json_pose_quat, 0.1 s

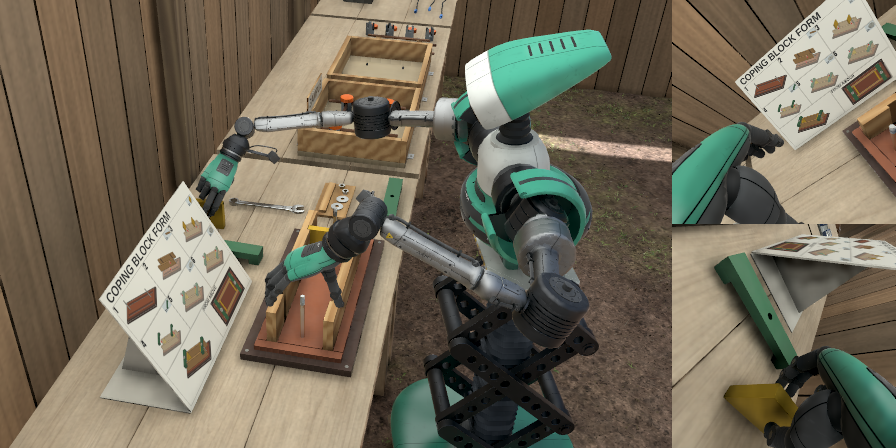R 730 -261 67, 43 -9 -90, 20 98 -1, 36, tips 15 22 124, 24 72 125, 6 72 126, -10 40 66, -21 39 59. L 497 374 281, 0 0 -100, -97 25 0, 96, tips 15 12 123, 21 -106 124, 4 -106 125, -13 -107 122, -28 -104 102. Base. Camera 526 1413 1148, -6 -82 -56, -100 6 3
{"right": {"position": [0.730, -0.261, 0.067], "rotation": [0.224, 0.100, 0.969, -0.026], "gripper": 0.036, "thumb": [0.015, 0.022, 0.124], "index": [0.024, 0.072, 0.125], "middle": [0.006, 0.072, 0.126], "ring": [-0.010, 0.040, 0.066], "little": [-0.021, 0.039, 0.059]}, "left": {"position": [0.497, 0.374, 0.281], "rotation": [0.001, 0.611, -0.791, 0.000], "gripper": 0.096, "thumb": [0.015, 0.012, 0.123], "index": [0.021, -0.106, 0.124], "middle": [0.004, -0.106, 0.125], "ring": [-0.013, -0.107, 0.122], "little": [-0.028, -0.104, 0.102]}, "base": [0.000, 0.000, 0.000]}

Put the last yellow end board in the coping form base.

{"right": {"position": [0.730, -0.262, 0.067], "gripper": 0.025, "thumb": [0.015, 0.026, 0.124], "index": [0.024, 0.067, 0.125], "middle": [0.006, 0.066, 0.126], "little": [-0.021, 0.039, 0.058]}}
